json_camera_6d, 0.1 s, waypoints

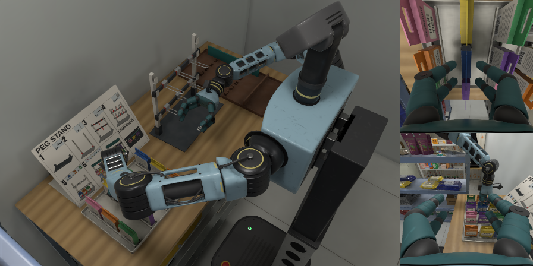R -26 -43 1193, -53 77 -36, -84 -42 34, 76, tips 19 -46 131, 19 46 131, -19 46 131, -19 -46 131. L -275 220 1256, 0 63 77, 59 -63 51, 33, tips 19 25 131, 19 -25 131, -19 -25 131, -19 25 131. Base. Camera 2015, 0 -63 -77
{"right": {"position": [-0.026, -0.043, 1.193], "rotation": [-0.111, -0.483, -0.869, -0.840, -0.421, 0.342], "gripper": 0.076, "thumb": [0.019, -0.046, 0.131], "index": [0.019, 0.046, 0.131], "middle": [-0.019, 0.046, 0.131], "ring": [-0.019, -0.046, 0.131]}, "left": {"position": [-0.275, 0.220, 1.256], "rotation": [-0.811, -0.454, 0.370, 0.585, -0.628, 0.513], "gripper": 0.033, "thumb": [0.019, 0.025, 0.131], "index": [0.019, -0.025, 0.131], "middle": [-0.019, -0.025, 0.131], "ring": [-0.019, 0.025, 0.131]}, "base": [0.000, 0.000, 0.000]}

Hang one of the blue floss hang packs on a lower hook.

{"right": {"position": [-0.027, -0.043, 1.194], "rotation": [-0.115, -0.484, -0.868, -0.840, -0.419, 0.345], "gripper": 0.076, "thumb": [0.019, -0.045, 0.131], "index": [0.019, 0.046, 0.131], "middle": [-0.019, 0.046, 0.131], "ring": [-0.019, -0.046, 0.131]}, "left": {"position": [-0.275, 0.248, 1.290], "rotation": [-0.811, -0.455, 0.368, 0.585, -0.628, 0.513], "gripper": 0.033, "thumb": [0.019, 0.025, 0.131], "index": [0.019, -0.025, 0.131], "middle": [-0.019, -0.025, 0.131], "ring": [-0.019, 0.025, 0.131]}, "base": [0.000, 0.000, 0.000]}
